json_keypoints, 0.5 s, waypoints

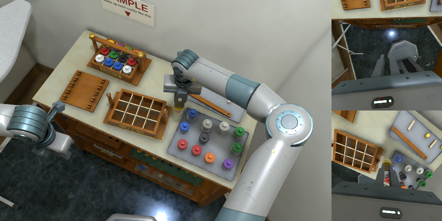R 650 -190 165, -1 0 -100, 0 -100 0, 14. L 393 180 247, 0 0 -100, -23 -97 0, 17. Base. Camera 175 -137 1087, 43 0 -90, 7 -100 3
{"right": {"points": [650.8, -189.7, 284.7, 649.8, -173.0, 164.6, 649.7, -207.4, 164.7]}, "left": {"points": [392.7, 179.6, 367.3, 388.5, 161.8, 247.2, 396.9, 197.9, 247.3]}, "base": [0.0, 0.0, 0.000]}

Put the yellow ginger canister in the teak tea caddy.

{"right": {"points": [715.2, 16.9, 272.8, 715.4, 26.9, 152.8, 715.4, 6.9, 152.8]}, "left": {"points": [392.5, 180.7, 367.2, 388.2, 162.8, 247.2, 396.6, 198.9, 247.2]}}
